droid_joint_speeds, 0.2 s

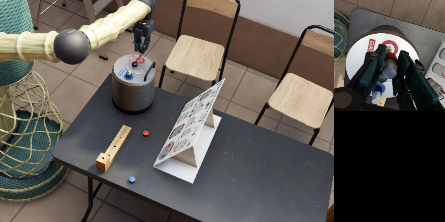R joints 112 5 75 94 112 76 -1, 645 226 305, 0 -1 -100, 99 -11 0, 22. Torso joints 643. Camera 1081 -1120 1535, -13 64 -76, 94 31 10

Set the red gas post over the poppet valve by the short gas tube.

[-0.09, -0.02, -0.08, 0.03, -0.09, -0.10, 0.04, 1.00, 0.000]
